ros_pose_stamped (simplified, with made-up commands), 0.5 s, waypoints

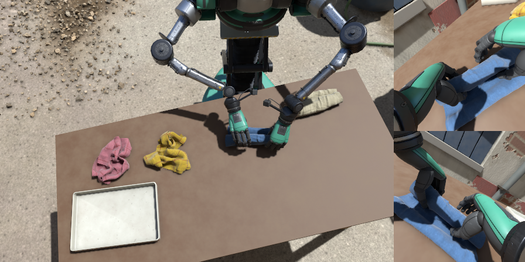R 583 -41 836, 33 25 -91, 92 11 37, 52, tips 15 13 125, 21 80 126, 4 80 125, -13 81 122, -27 83 109. L 596 55 821, -7 -23 -97, -97 24 1, 21, tips 17 -26 124, 21 -64 126, 4 -59 124, -12 -56 121, -27 -59 109. Base. Camera 1152 -166 2154, -42 -7 -91, 0 100 -7
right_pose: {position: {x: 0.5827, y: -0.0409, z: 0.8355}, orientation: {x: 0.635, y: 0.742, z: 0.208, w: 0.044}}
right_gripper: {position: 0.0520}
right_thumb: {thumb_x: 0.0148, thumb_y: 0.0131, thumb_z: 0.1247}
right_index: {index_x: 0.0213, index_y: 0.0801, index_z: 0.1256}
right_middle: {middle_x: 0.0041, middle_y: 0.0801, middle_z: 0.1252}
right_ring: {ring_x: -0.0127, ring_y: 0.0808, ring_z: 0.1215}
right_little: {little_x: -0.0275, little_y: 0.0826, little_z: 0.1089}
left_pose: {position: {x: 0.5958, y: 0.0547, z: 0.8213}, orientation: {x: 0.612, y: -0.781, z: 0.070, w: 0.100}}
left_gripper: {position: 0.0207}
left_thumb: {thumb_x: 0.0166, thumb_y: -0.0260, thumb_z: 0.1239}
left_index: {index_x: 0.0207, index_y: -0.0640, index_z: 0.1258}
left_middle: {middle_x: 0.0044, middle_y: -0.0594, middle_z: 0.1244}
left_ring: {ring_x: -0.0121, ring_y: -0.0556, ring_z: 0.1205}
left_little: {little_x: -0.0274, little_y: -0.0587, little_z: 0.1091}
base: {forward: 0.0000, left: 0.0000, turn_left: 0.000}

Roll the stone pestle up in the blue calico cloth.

right_pose: {position: {x: 0.5821, y: -0.0409, z: 0.8293}, orientation: {x: 0.660, y: 0.739, z: 0.113, w: -0.076}}
right_gripper: {position: 0.0524}
right_thumb: {thumb_x: 0.0150, thumb_y: 0.0127, thumb_z: 0.1246}
right_index: {index_x: 0.0214, index_y: 0.0805, index_z: 0.1256}
right_middle: {middle_x: 0.0042, middle_y: 0.0804, middle_z: 0.1253}
right_ring: {ring_x: -0.0128, ring_y: 0.0807, ring_z: 0.1216}
right_little: {little_x: -0.0281, little_y: 0.0820, little_z: 0.1097}
left_pose: {position: {x: 0.5955, y: 0.0548, z: 0.8227}, orientation: {x: 0.612, y: -0.781, z: 0.071, w: 0.101}}
left_gripper: {position: 0.0049}
left_thumb: {thumb_x: 0.0165, thumb_y: -0.0427, thumb_z: 0.1203}
left_index: {index_x: 0.0210, index_y: -0.0505, index_z: 0.1228}
left_middle: {middle_x: 0.0041, middle_y: -0.0553, middle_z: 0.1239}
left_ring: {ring_x: -0.0121, ring_y: -0.0541, ring_z: 0.1206}
left_little: {little_x: -0.0276, little_y: -0.0569, little_z: 0.1093}
base: {forward: 0.0001, left: 0.0000, turn_left: 0.000}
